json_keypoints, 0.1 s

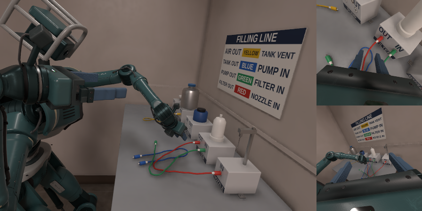R 300 -363 405, 80 60 -7, 59 -80 -8, 110. L 609 22 100, 56 43 -71, 62 -78 2, 34. Base. Camera 354 -797 495, 15 95 -29, 99 -13 10
{"right": {"points": [204.5, -435.3, 413.1, 261.6, -311.4, 410.0, 338.9, -415.4, 399.5]}, "left": {"points": [541.1, -29.4, 184.5, 625.6, 0.5, 100.3, 592.0, 43.1, 99.1]}, "base": [0.0, 0.0, 0.000]}

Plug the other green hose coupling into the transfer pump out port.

{"right": {"points": [204.6, -435.3, 413.1, 261.7, -311.4, 409.9, 339.0, -415.4, 399.5]}, "left": {"points": [529.1, -23.5, 181.2, 607.0, 19.2, 96.2, 567.1, 56.0, 95.4]}}
